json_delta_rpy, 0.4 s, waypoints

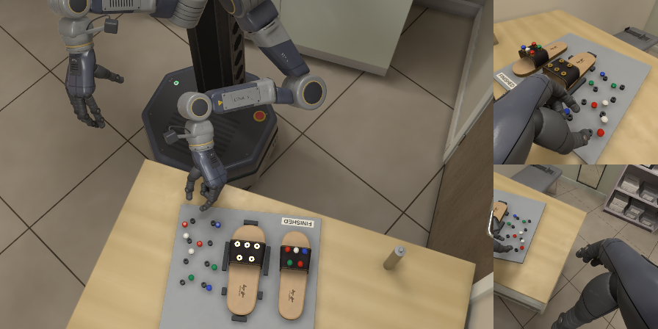R 436 38 287, -11 32 -94, 99 10 -8, 96, tips 15 -12 123, 21 106 124, 4 106 125, -13 107 122, -28 104 102. L 512 281 95, 58 -16 -80, -27 -96 0, 16, tips 15 -25 125, 16 -68 126, 6 -43 74, -10 -40 66, -22 -39 60. Camera 896 626 1382, -37 -19 -91, -42 91 -2

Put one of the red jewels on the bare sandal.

{"right": {"position": {"x": -0.1, "y": 0.0, "z": 0.1}, "rotation": {"roll": 0.1, "pitch": 0.0, "yaw": 0.0}}, "left": {"position": {"x": 16.6, "y": -10.6, "z": -25.3}, "rotation": {"roll": 0.0, "pitch": -0.6, "yaw": 0.9}, "grip": 0.00, "thumb": {"thumb_x": 0.6, "thumb_y": -9.3, "thumb_z": -2.7}, "index": {"index_x": 0.7, "index_y": 10.0, "index_z": -2.8}, "middle": {"middle_x": 0.0, "middle_y": 0.0, "middle_z": -1.0}, "ring": {"ring_x": 0.0, "ring_y": 0.0, "ring_z": -1.6}, "little": {"little_x": 0.5, "little_y": 0.0, "little_z": -1.5}}}
